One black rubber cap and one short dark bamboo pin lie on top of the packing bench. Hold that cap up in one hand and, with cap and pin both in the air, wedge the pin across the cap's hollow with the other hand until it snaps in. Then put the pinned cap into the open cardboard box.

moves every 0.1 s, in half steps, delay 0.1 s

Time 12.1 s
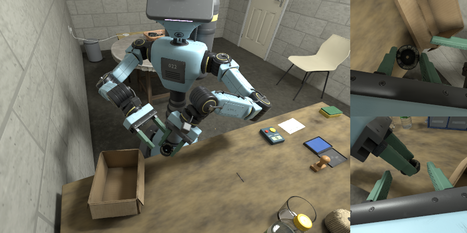C541 R490622352569550448440500420070e420623442 L495628346449582476424469557045e584611392

R502512490
R508524482
R512530478
R517526478
R516520482
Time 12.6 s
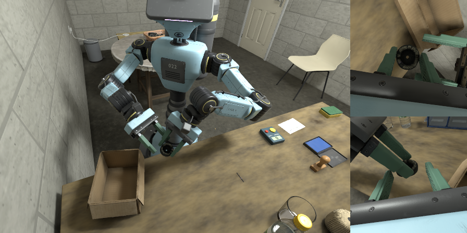C541 R491626349570550448440500420064e424623440 L495628346449582476424469556045e584611392

R514514488
R511510491
R510508492
R504504494500500500479
hold
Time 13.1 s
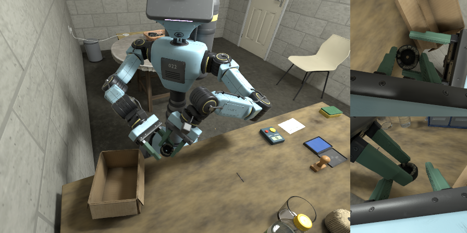C541 R495629345570550449440500420064e428623439 L496628346449582475423469557045e584611392

hold
hold
hold
hold
R492500492498504501494 L500500500500500500500
hold
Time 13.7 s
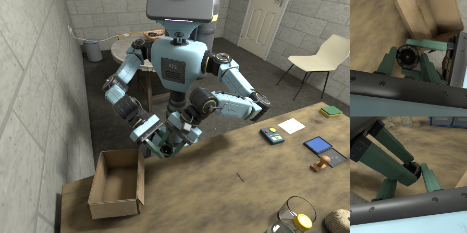C541 R496629346571550450442501419047e429623439 L495628345448582474423469556046e584611392

hold
hold
L500500500500500500500
hold
hold
hold
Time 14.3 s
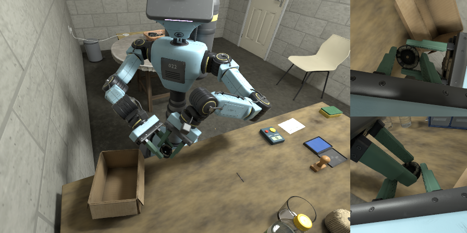C541 R495629345570550449441500419045e429623439 L495627344448581474424470557046e584611392

hold
L500500500500500500500
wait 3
L501500502500500500510
hold
hold
R501500502500500500507
L503496501502500499500
